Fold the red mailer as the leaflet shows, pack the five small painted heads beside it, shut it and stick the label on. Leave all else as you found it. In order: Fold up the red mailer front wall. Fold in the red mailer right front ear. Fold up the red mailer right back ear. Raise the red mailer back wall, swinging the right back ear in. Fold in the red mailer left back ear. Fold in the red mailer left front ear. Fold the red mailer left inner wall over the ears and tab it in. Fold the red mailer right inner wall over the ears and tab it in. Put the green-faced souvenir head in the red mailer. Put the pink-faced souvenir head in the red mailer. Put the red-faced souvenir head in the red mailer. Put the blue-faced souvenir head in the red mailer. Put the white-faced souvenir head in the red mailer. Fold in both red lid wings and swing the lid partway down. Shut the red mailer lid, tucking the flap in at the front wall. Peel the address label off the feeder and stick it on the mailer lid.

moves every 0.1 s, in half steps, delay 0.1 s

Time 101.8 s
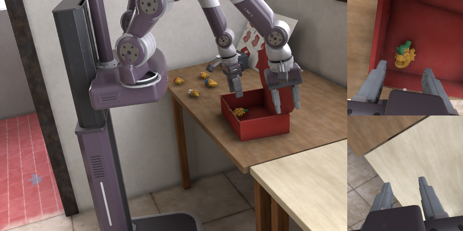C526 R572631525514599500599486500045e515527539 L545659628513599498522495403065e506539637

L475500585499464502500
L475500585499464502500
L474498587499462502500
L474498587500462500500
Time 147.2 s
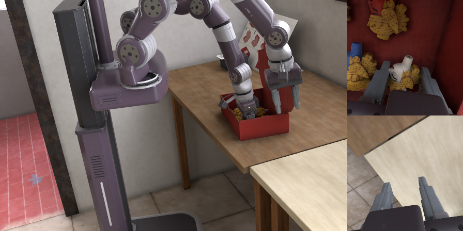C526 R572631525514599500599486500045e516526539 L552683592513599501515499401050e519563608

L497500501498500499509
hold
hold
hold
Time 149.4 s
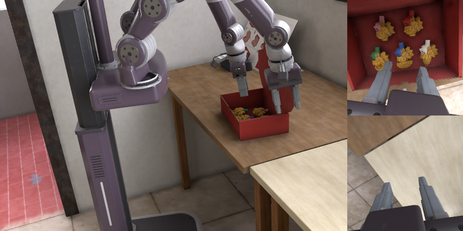C526 R572631525514599500599486500045e516526539 L551650609514599502478505403044e510533624

L499482551504534500500
L498480553506534500500
L498480553506536500500
L501480552506536500500
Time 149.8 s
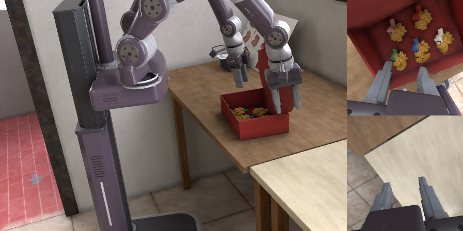C526 R572631525514599500599486500045e516526539 L551646620514599501452507413044e510528631

L501482552506534500500
L499480551506534500500
L499480551506534500500
L498480553506536500500
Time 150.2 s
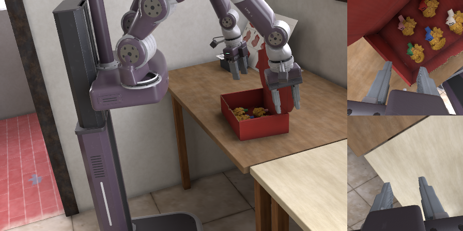C526 R572631525514599500599486500045e516526539 L551642631514599501430510429044e508525638

L499480551507536498500
L498482553506536500500
L498482553506534500500
L499480551506534500500
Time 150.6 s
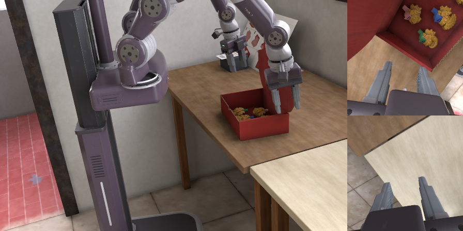C526 R572631525514599500599486500045e516526539 L551638643514599501413512452044e506522646

L499480551506536500500
L499480551506536500500
L498482549506532500500
L499488530504520500500
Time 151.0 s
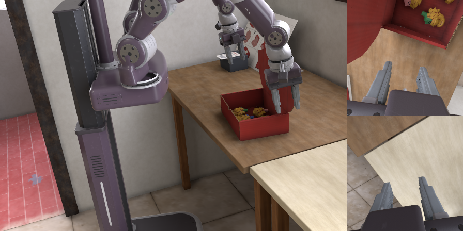C526 R572631525514599500599486500045e516526539 L551635653514599501404514474044e503519652

hold
hold
hold
hold
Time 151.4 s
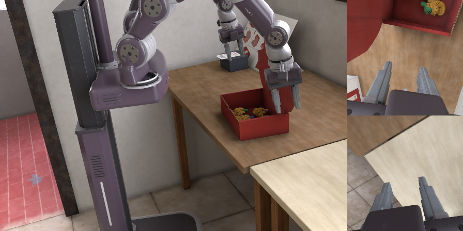C526 R572631525514599500599486500045e516526539 L551633658514599501402514486044e503519654

B499501501
B494507510
L497498503 B486516524
B481521532
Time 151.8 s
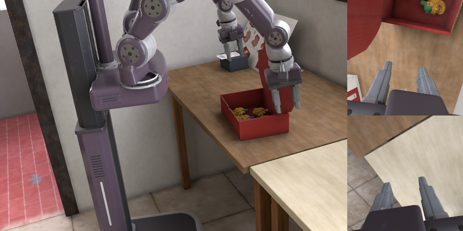C526 R572632527514599501599486501045e515526541 L550633659514599502402514485044e501519656

B484518528
B492510515
hold
hold
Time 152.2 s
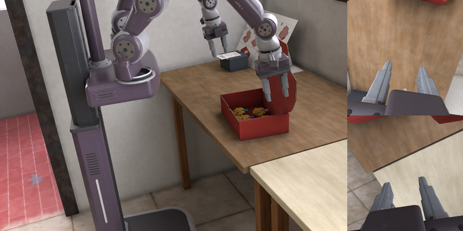C526 R568630546514599501599486509045e513526553 L536633676515599502404515477044e490519666

hold
hold
hold
hold
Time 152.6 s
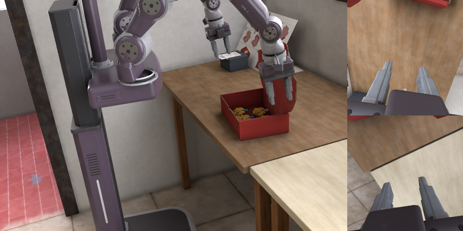C526 R571632544514599502599486509045e513526553 L539633674514599503404514478044e490519666

hold
hold
hold
R530498523506496500500 L542498497496504499500
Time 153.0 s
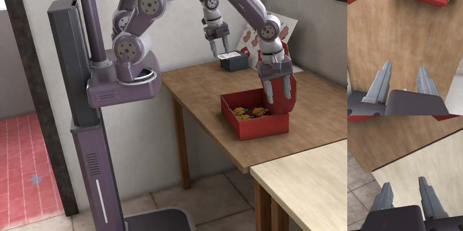C526 R570631544514599502599486509045e513526553 L538633674514599502404514478044e490519666

R560496545511492500500 L587496493490506498500
R574500553513490501500 L604498492487508499500
R574502553514492501500 L604498492488508497500
R555500550513492501500 L593496487489508496500
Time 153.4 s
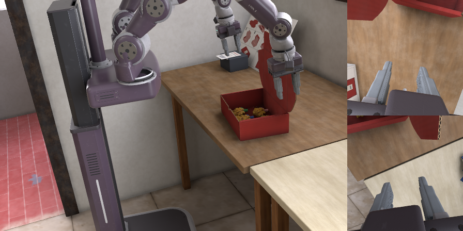C526 R581631552513599508598486512045e519532555 L553633673514599496403513481044e498525667

R534496546509494499500 L578496482491506496500
R513494548 L551496469495504496500
R499498551 L529496453497502497500
R493498551 L517496446
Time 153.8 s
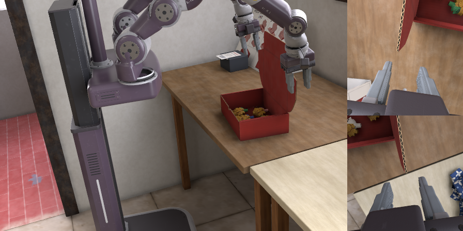C526 R590631563511598515598486516045e524538559 L571633669515598489402513484044e506534667

R492498546 L510498448499500497500
R495498528 L504498467
hold
L498498499
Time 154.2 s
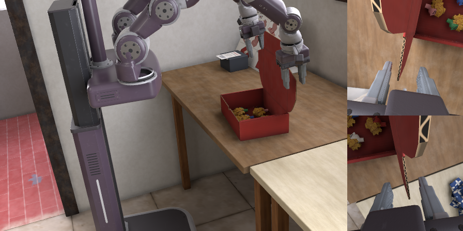C526 R589631572512598515598486516045e524537563 L574633659516598489402514484044e508535662

hold
R496498500 L496498500
R489498500 L490498498
R481498499500500500469 L484500498500500500470
R477498497 L482500497
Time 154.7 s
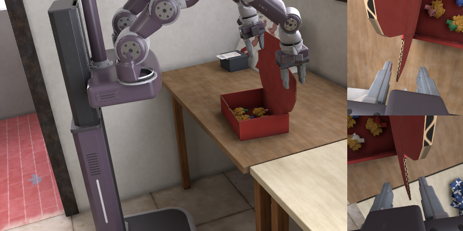C526 R589631572512598515598486516045e523536563 L574633658516598489402514484044e507535662

R477500497 L483500495
L488500497
L496498500
hold
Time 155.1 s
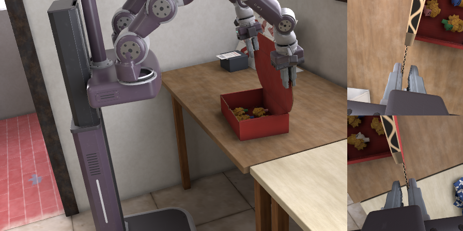C526 R585631571512598516598486515014e522534563 L570633657516598489402514484014e506533661

hold
R496500499500500500486 L497498501500500500486
hold
L498498499
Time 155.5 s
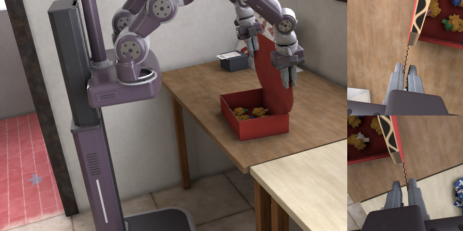C526 R585631571511598516598486516007e522534563 L570633658515598489402514484003e506533662

hold
R497500501500502500500 L498498499499498497500
R491500501502514501500 L493498497498484499500
R484502502504528501500 L485500494496472499500
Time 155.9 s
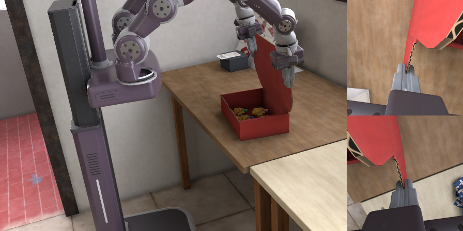C526 R585631571512598516598486515002e521534563 L570633658515598488402513484002e506533662

R480502503504534500500 L481500493494466498500
R479502505506536502500 L481500493494464498500
R481502505506536502500 L482500491494464498500
R480502507506536502500 L485500490494464498500
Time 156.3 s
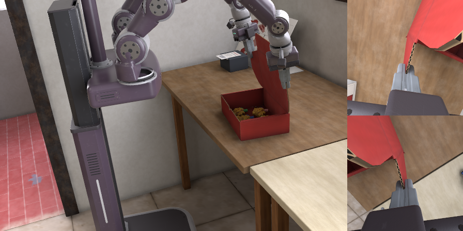C526 R581632571515597516599486491002e519531563 L567633657519598490409513460002e504530661

R480500507504534501500 L485500488494466500500
R481500510504534501500 L485500488494466500500
R480502512506534502500 L484500485494466498500
R480502512506536502500 L484500485496466499500
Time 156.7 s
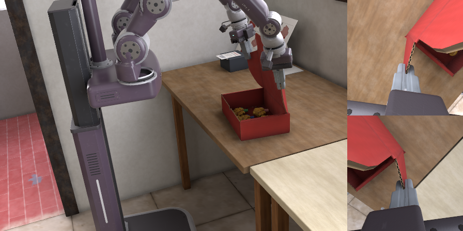C526 R578632572519597515592487464002e516528564 L564634655522597491423512437002e502528659

R480500512506536502500 L485500483494466500500
R480500512504534501500 L487500484494466500500
R481500514504534501500 L488500482494466498500
R483502515506532502500 L490500483494466498500
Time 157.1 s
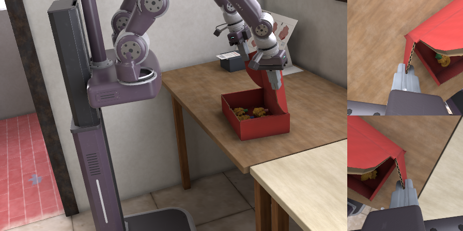C526 R574633574523596513579489440002e514526565 L561634652525597494443509418002e500526657

R485502516506532500500 L490500481494466498500
R484502517504534500500 L490500481494466498500
R484500517504534500500 L490500481494468498500
R484500517504532500500 L490500481494468498500
